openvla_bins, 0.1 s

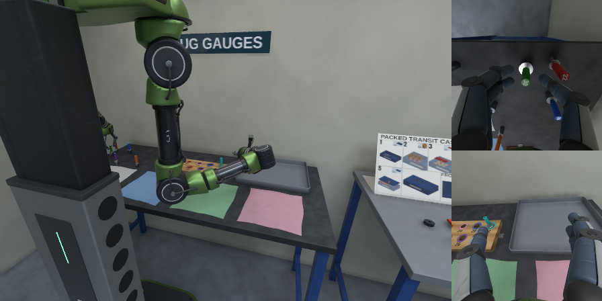R 116 17 1007, 19 0 98, 98 8 -19, 126, tips 0 -75 146, 12 74 147, -12 74 147. L -788 -30 1428, 0 93 38, 36 -35 86, 40, tips 0 29 145, 12 -29 146, -12 -28 146. Base. Camera 577, 1 -93 -38

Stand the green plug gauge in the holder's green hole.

128 128 128 128 128 128 255 128 128 128 128 128 128 128 128 128 129 127 128 128 128 128 74 128 125 128 128 131 128 128 131 128 128 128 128
